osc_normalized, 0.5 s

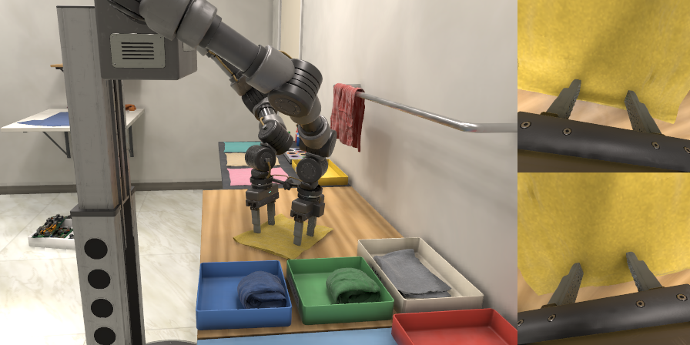R 448 -25 17, -6 5 -100, 59 81 0, 66. L 337 57 17, 7 -5 -100, -59 -81 0, 66. Base. Camera 289 -1168 537, 2 96 -28, 100 -2 1

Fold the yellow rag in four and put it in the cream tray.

[0.000, 0.000, -0.027, 0.000, 0.000, 0.000, -0.19, -0.001, -0.001, -0.025, 0.000, 0.000, 0.000, -0.21, 0.000, 0.000, 0.000]
